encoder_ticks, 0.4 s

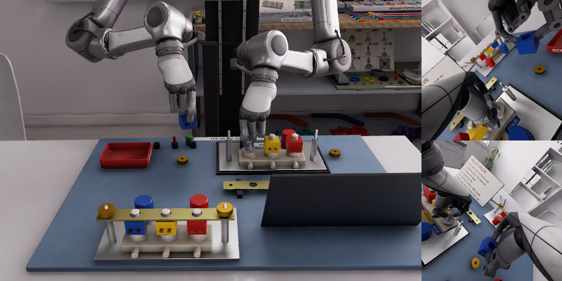R joints 26 37 -48 121 18 -79 48, 566 -128 140, 0 0 -100, 95 30 0, 17, tips 16 27 122, 18 73 124, 7 48 68, -12 46 61. L joints 20 13 -45 105 1 -78 38, 571 25 73, 0 0 -100, -96 28 0, 5, tips 17 -35 122, 19 -64 124, 7 -49 68, -11 -46 60. Torso joints 781. Base. Camera 1364 -44 518, -88 -3 -48, -2 100 -2
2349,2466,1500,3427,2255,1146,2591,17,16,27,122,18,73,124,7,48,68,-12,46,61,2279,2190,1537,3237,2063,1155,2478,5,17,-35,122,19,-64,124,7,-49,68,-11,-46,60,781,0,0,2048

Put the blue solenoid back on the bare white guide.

2349,2465,1500,3427,2254,1145,2592,2,16,33,121,19,67,122,7,48,68,-12,46,61,2298,2213,1562,3310,2099,1084,2468,15,16,-29,122,18,-72,124,7,-48,75,-11,-43,68,781,0,0,2048
